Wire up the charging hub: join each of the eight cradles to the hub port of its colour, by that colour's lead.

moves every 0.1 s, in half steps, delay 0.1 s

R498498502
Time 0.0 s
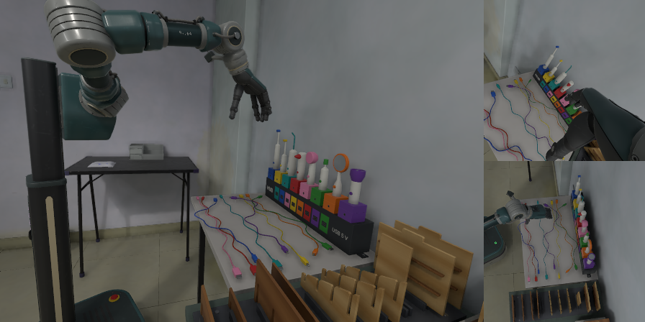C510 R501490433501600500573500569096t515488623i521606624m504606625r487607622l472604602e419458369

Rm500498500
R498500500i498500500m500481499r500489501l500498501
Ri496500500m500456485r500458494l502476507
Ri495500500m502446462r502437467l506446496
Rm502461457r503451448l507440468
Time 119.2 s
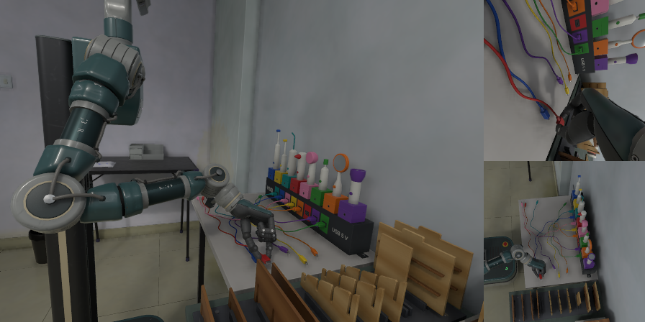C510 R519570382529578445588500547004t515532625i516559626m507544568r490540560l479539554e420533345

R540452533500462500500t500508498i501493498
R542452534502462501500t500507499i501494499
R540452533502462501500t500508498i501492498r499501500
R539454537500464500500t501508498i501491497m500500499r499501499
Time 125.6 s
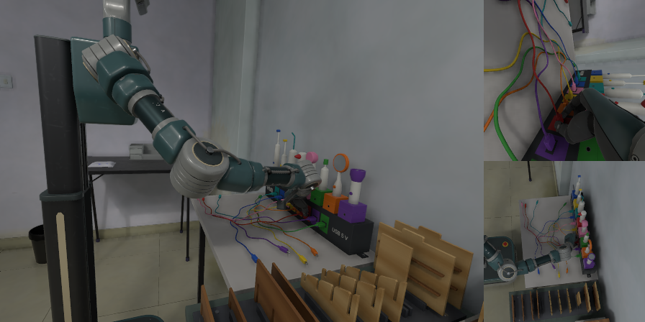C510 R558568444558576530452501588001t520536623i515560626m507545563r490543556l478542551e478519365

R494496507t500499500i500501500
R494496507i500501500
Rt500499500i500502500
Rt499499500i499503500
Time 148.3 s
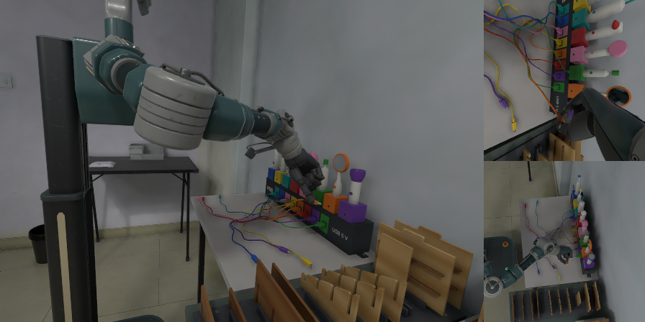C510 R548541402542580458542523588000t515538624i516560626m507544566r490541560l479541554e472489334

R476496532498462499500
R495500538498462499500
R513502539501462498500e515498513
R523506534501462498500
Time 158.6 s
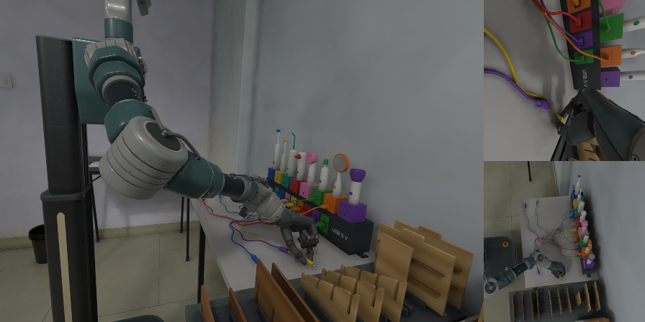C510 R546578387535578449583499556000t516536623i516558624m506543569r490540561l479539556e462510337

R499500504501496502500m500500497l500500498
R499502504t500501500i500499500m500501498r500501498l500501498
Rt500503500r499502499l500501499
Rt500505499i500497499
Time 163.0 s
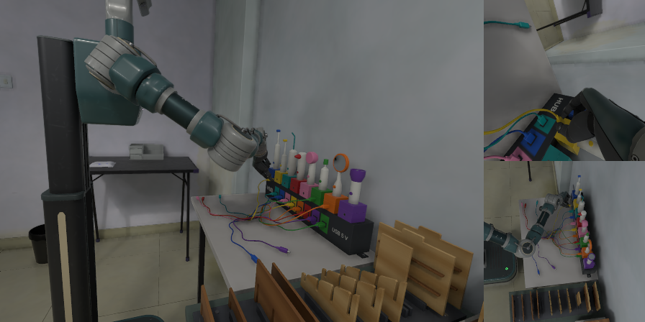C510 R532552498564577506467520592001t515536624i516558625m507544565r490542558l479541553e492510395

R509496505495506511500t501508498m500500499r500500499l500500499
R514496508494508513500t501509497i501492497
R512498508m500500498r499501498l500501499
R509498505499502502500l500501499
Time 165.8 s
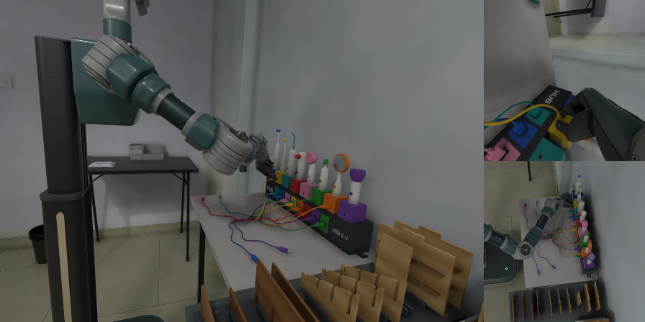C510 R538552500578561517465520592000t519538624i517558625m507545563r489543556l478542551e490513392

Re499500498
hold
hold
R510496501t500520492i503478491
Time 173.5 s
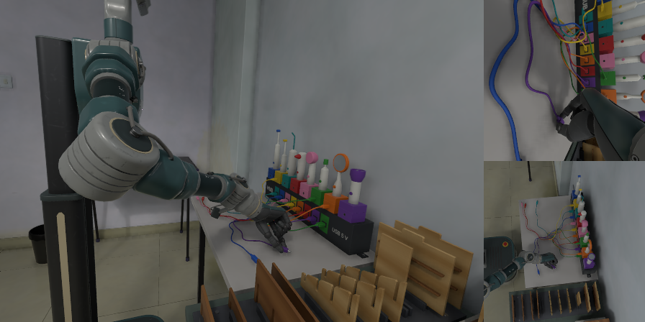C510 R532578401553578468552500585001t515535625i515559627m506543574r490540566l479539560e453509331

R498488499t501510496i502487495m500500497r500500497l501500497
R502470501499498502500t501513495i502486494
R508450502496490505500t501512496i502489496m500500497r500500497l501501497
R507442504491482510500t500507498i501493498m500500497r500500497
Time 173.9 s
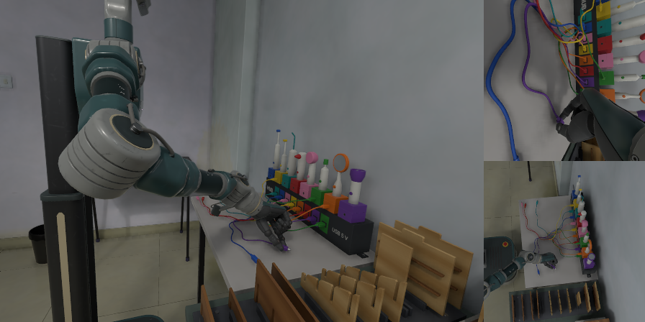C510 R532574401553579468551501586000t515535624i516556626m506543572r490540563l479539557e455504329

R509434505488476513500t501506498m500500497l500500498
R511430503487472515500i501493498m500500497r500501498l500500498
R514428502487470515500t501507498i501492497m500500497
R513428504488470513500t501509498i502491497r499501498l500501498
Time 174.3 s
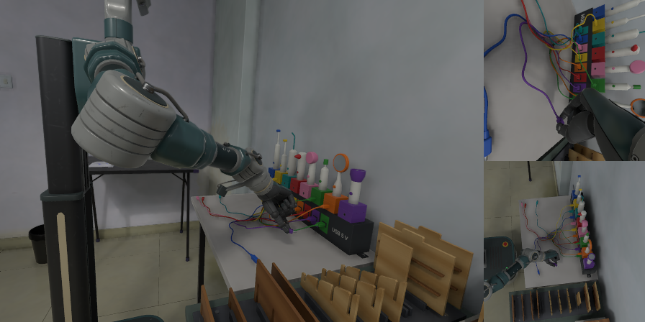C510 R535562401551580470536512593001t515535624i516557626m506544568r491540560l479540555e461494327

R515426505489468509500t501508498i501493498m500501498
R520428504489466507500t501507498i501494498r499501499
R535440500493466504500t501507498i501492498
R552456501496466501500t501508498i502491497
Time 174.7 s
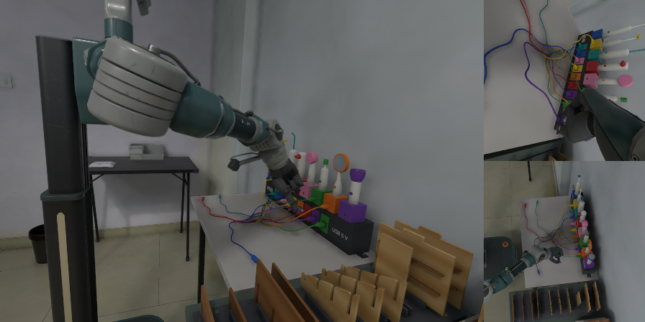C510 R540545402553582476508523597001t515535624i516557626m506545566r490541558l478541553e466485327

R567478499499464498500t501509497i502489496m500500499r500501499
R573496499500464494500t501506499i501493498
R568520502503466490500m500499500
R559538505505466491500t501506498m500499501r500500501l500500501
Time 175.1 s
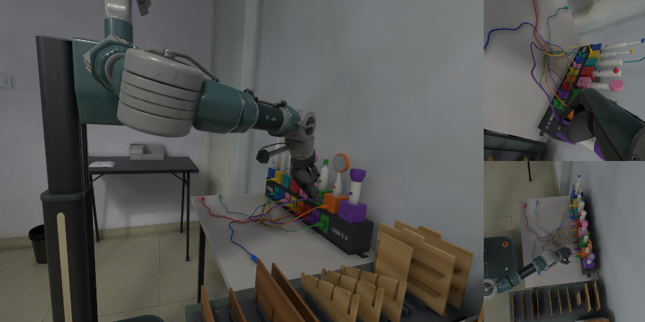C510 R553541402558581488487524596001t515535624i516557626m506545565r490542558l478541553e470487332

R546546508507470492500
R533542508507476492500m500500501
R521532506504486495500
R513522506
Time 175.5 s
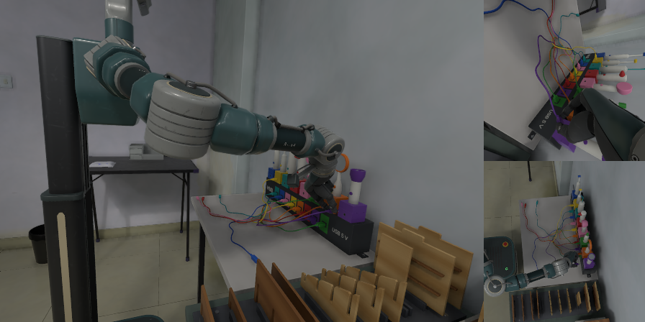C510 R564550404563577505467521592001t516535624i516557626m506544566r490542559l478541554e475495339

R505510506
hold
hold
hold
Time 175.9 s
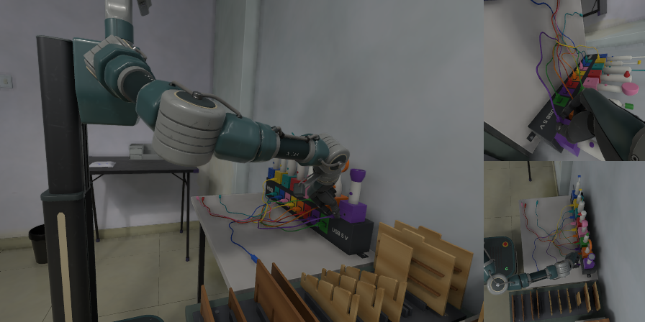C510 R566553405564577507465521591001t516535624i516557626m506544566r490542559l478541554e476497341

hold
R503496503499500498500t501509498i501491497
R510494503i501490497m500501499r500500499l501500499
R509496505501500498500m500501498r500500498l500501498
R509496505t501509497m500501498r500501498
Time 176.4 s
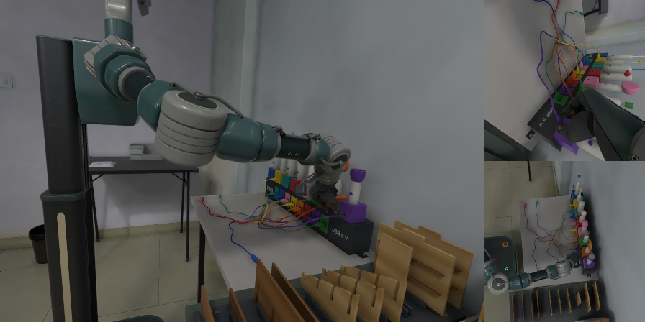C510 R568552405565576507466521591001t516535624i516557626m506545565r490542558l478541553e477498343

R509496505m500500498r500501498
R507498506
R503498505i502490496
Rt499510497i502487495
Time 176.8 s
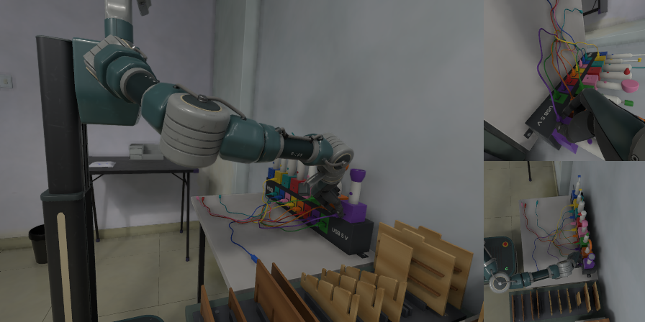C510 R570552406564576507466521591000t517536624i516557626m506545563r490543556l478542552e478498344

Rt499512496i502486495
Rt499514495i502484494
Rt499516494i503482493l500500499
Rt500518494i504479492
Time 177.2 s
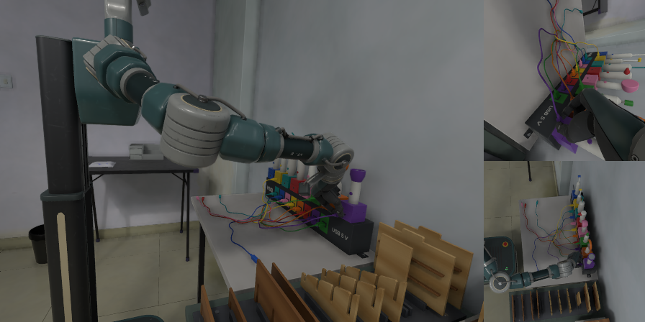C510 R570552406564576507466521591000t517536624i516557626m506545563r490543556l478542551e478498344

R492498500m500500499
R486498498
Rt500516494i503483493
R497498503t499510497i502488496
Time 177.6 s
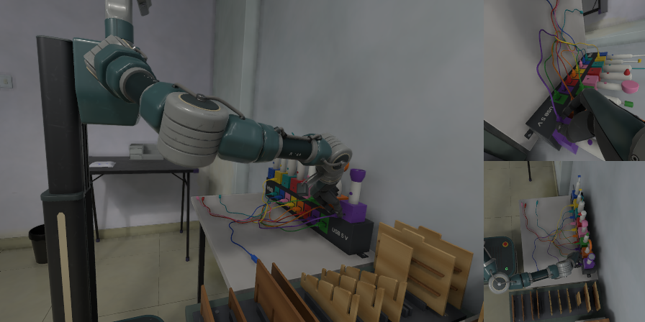C510 R569552406565576507466521591000t516536624i516556626m506545563r490543556l478542551e477498343

R505500506t500508497i502490496
R507498506l501500500
R505498506t500509497
Ri501491497
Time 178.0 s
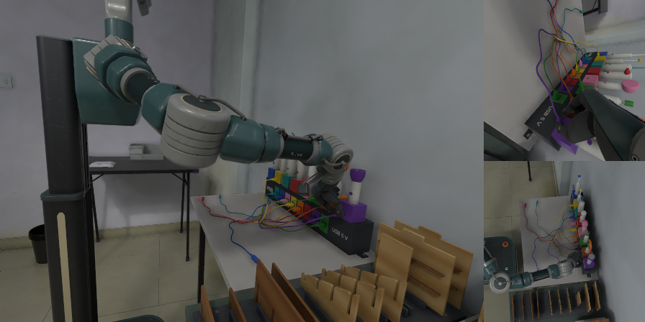C510 R570552406565576507466521591001t516535624i516556626m506545563r490543556l478542551e478499344

Rt500511497i502489497
Rt500513496i502487496
Rt501517494i503482493
R502498501502498494500t501524490i504474487m500500501
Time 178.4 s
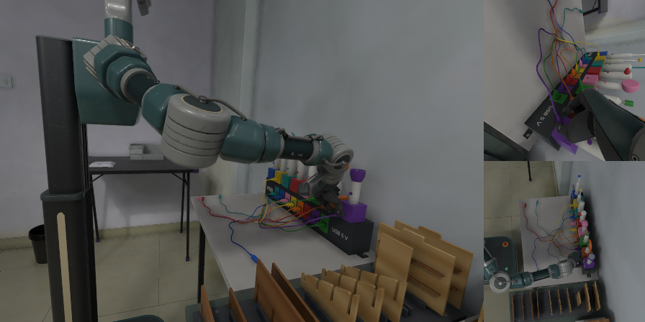C510 R570553406565576507466521591000t516536624i517557626m506545562r490543556l478542551e478499344

R506498502503498490500t502529487i505470484
R508498500503496489500
R510498501503496489500i505471485
R512498502503496489500m500500499
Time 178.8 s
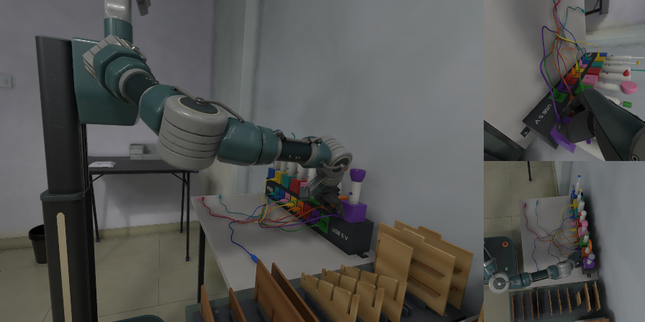C510 R571552406569572510464521591000t516536624i517556626m506545563r490543556l478542551e477500344

R515496500506496487500
R517496499506494487500
R517496499504494487500
R520494498504494487500
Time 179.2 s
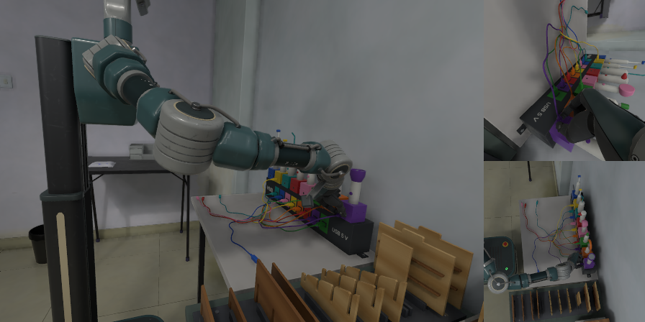C510 R572553406573567515462521590000t517537624i516556626m507545562r490543556l478542551e476501344

R523494499506494487500
hold
R523492501
hold
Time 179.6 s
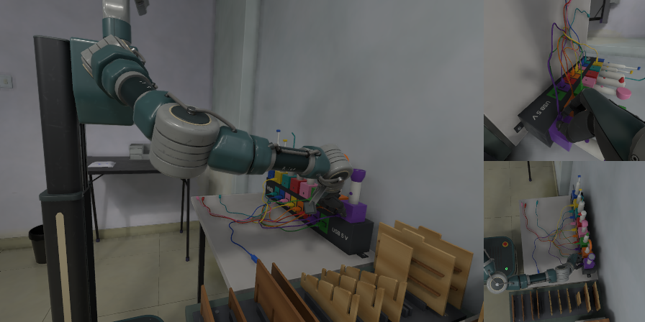C510 R572552406575563520459521589000t518539623i516558626m507545562r490543556l478542551e475503344

hold
R507494506t500513495i502483494
R493494508t499500500i500499500e492490485
R491494510t500499500i500501500
Ri500502500
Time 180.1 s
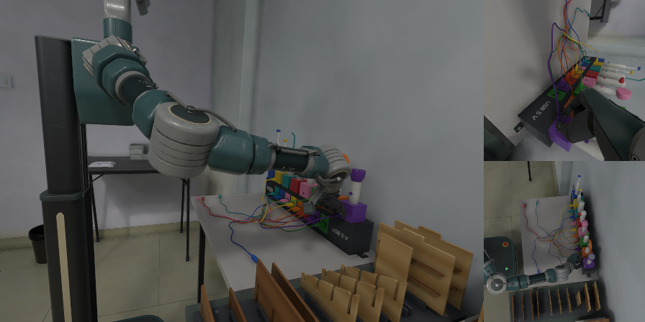C510 R572552406576562519460521589001t518536624i516558627m507545562r490543556l478542551e475501342

Rt499500499i500503499
Rt499500499i500503500
Rt497493500i499508500m500499504r500498503l500499503
R495496503t496492500r500497504
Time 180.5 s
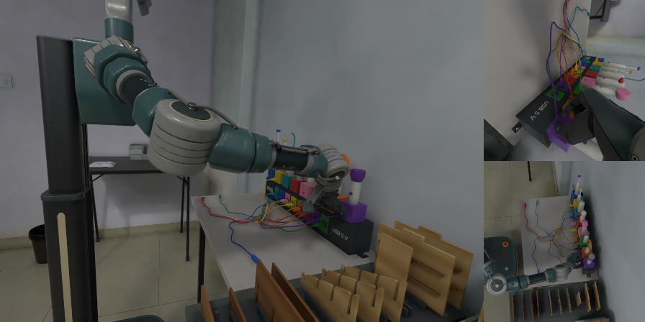C510 R572552407577561519460521589006t519532624i516561626m507545563r490543556l478542551e474501342

R485488500t496492500i499504499m500499507r500498506l501498506
R474478496503504503500t499498500m500500505r500500504
R460468500508510509500t500502501r500500503l500500503
R450464508512516514500m500500502r500500502l500500502
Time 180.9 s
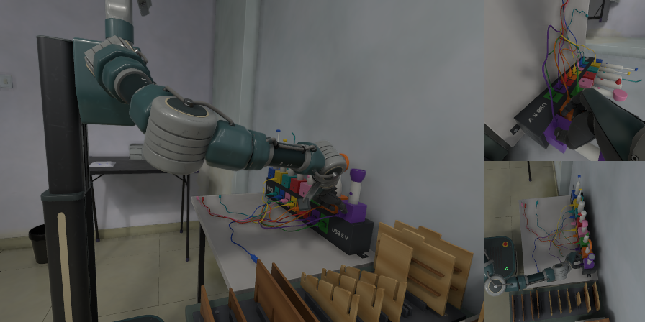C510 R568549407576562519462519591015t515525624i515567625m507543570r490541563l479539557e471498337

R441466522515522519500i500499500m500500502r500500502l500500502
R438472533516524522500m500500502r500500502
R439478544518524522500m500500502r500500502
R441484551518524522500m500500502
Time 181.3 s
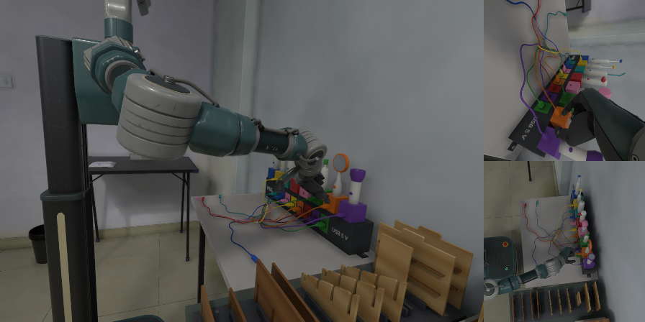C510 R555543412569571515476503597012t515527625i515567625m507543572r490540565l478540559e467492331

R442490554518524522500
R443494556518524522500m499500501
R445498559518524522500
R446502563518524522500
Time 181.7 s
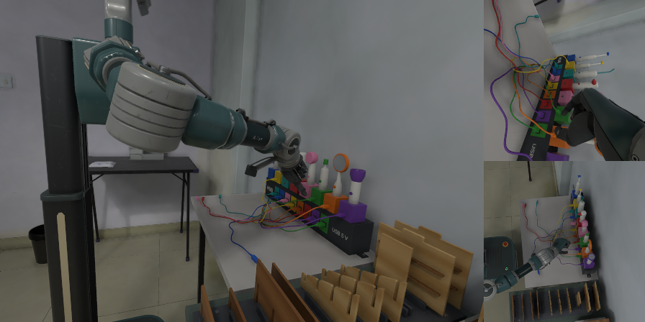C510 R543541423559580514494488599012t515527625i515566625m506543574r490540566l478540559e467493331

R447502564518524522500
R450504562518524522500
R450504562518524522500
R450504562518524522500
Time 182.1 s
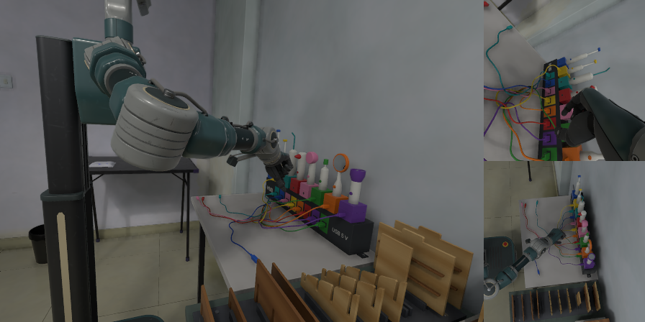C510 R532543436548586515515475596012t515527625i515566625m506543574r490540566l478540559e466503336

R450502560518524522500
R450504560518524522500
R450504560516524522500
R450504560516524522500
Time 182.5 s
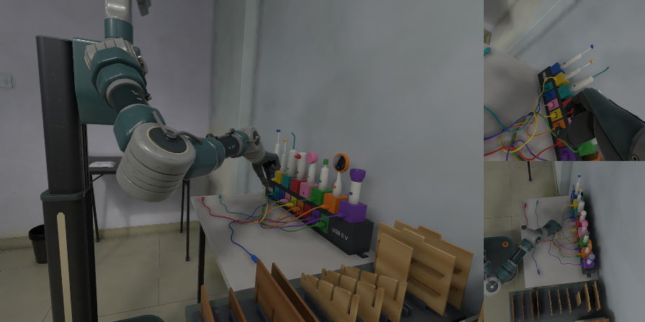C510 R522544449536591520536467587012t515527625i515566625m506543574r490540566l478540559e463518345

R449502560519524520500
R449504560517524520500
R450504560516524522500
R450504560516524522500
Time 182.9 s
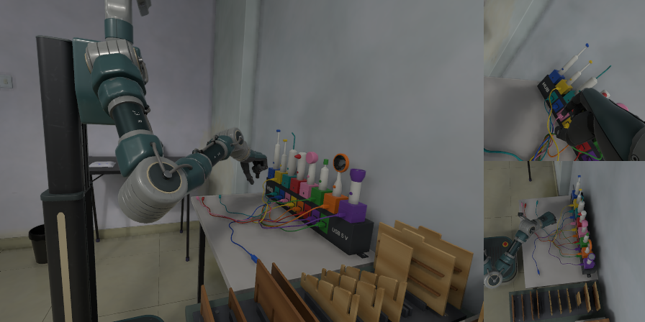C510 R511545462525593527557463574012t515527625i515566625m506543574r490540566l478540559e456533359

R449506560516524522500
R449506560517524520500
R450506560519524520500
R449506560518524522500
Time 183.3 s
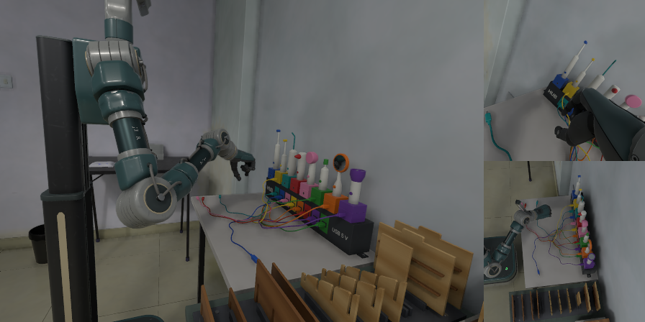C510 R500546475516592536575465557012t515527625i515566625m506543574r490540566l478540559e444544375

R449510558516524522500e439530569
R451516558516524522500e452520556
R454524557516524522500e468512543
R457530554517524520500e478506531
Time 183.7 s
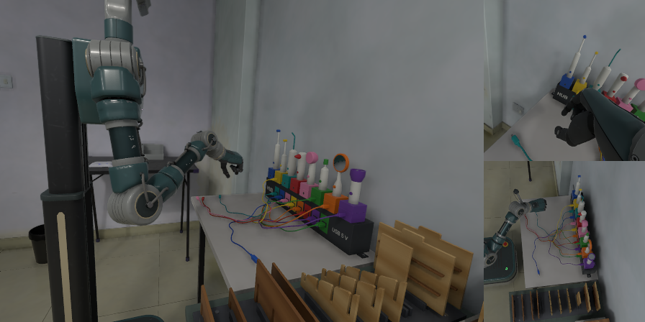C510 R491548487508589545587472540012t515527625i515566625m506543574r490540566l478540559e435549386

R460540551517524520500e483504522
R463550545518524522500e487504517
R469560539518524522500e479504515
R477566529516522522500e464504514
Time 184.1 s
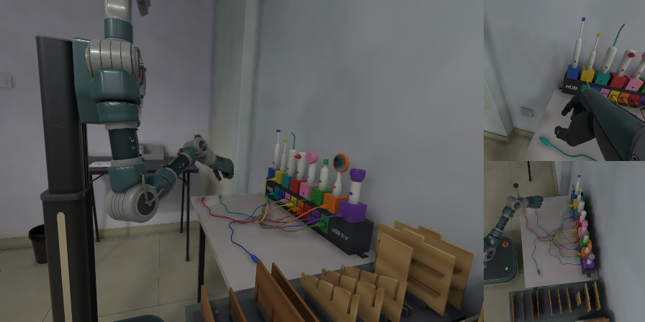C510 R482558499503582556597484517012t515527625i515566625m506543574r490540566l478540559e430550392

R486564519515520519500e472502508
R493556510512518514500e490502499
R498542506508510509500e499500498
R499530502503504503500e499500498
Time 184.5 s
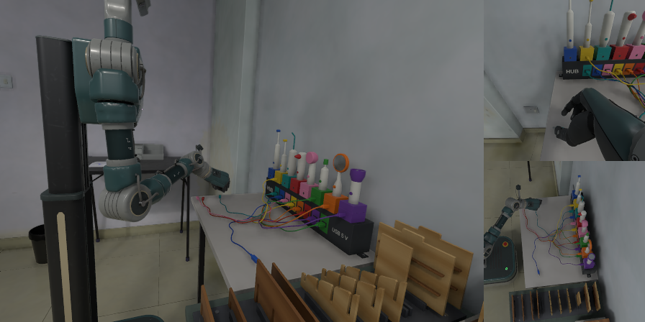C510 R479571503501576564600496503012t515527625i515566625m506543574r490540566l478540559e426550393

R500514500e498500499
R498504499500500500500
hold
hold
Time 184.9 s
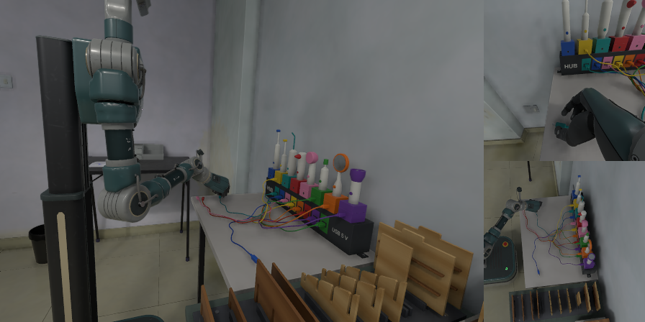C510 R480574503501576565600497502012t515527625i515566625m506543574r490540566l478540559e426550393

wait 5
R498502499
R498506499
R498510499
R498512501
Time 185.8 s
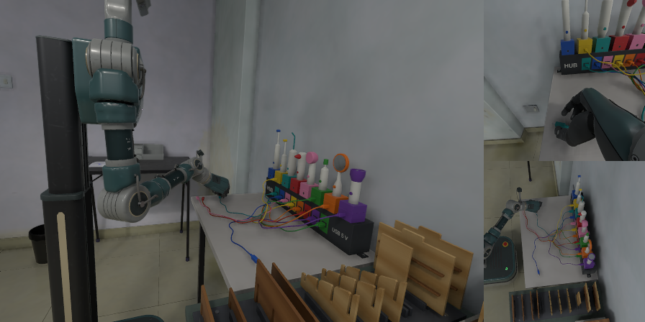C510 R480575503501576565600497502012t515527625i515566625m506543574r490540566l478540559e425550393

R498512501
R498510501
R498510501
R498510501
